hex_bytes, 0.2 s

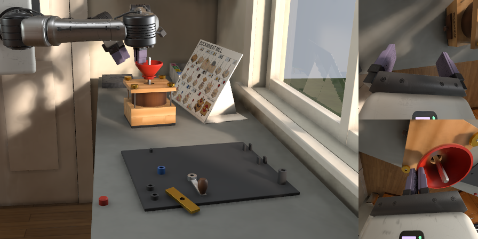R -143 329 1817, 0 100 1, 72 0 -70, 5. L -234 363 2021, 49 87 -6, -10 -1 -99, 94. Base. Camera 563, 1 30 95, 100 -2 0

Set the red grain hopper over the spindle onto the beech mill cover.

7FF7F7863800800800FFC800800800800800800000800800800
